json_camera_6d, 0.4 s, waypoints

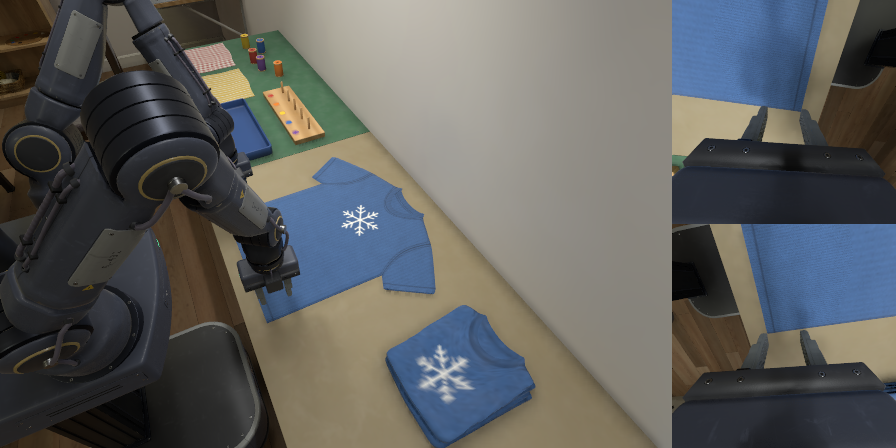R -130 150 807, 1 66 75, 93 -28 23, 46. L -267 -69 1003, 2 66 75, -88 37 -31, 46. Base. Camera 1559, -2 -66 -75
{"right": {"position": [-0.130, 0.150, 0.807], "rotation": [-0.368, -0.696, 0.617, 0.930, -0.285, 0.234], "gripper": 0.046}, "left": {"position": [-0.267, -0.069, 1.003], "rotation": [0.482, 0.654, -0.583, -0.876, 0.372, -0.307], "gripper": 0.046}, "base": [0.000, 0.000, 0.000]}

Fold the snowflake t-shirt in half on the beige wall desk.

{"right": {"position": [-0.130, 0.160, 0.809], "rotation": [-0.428, -0.677, 0.599, 0.904, -0.330, 0.272], "gripper": 0.046}, "left": {"position": [-0.268, -0.057, 1.002], "rotation": [0.426, 0.677, -0.600, -0.905, 0.328, -0.272], "gripper": 0.046}, "base": [0.000, 0.000, 0.001]}
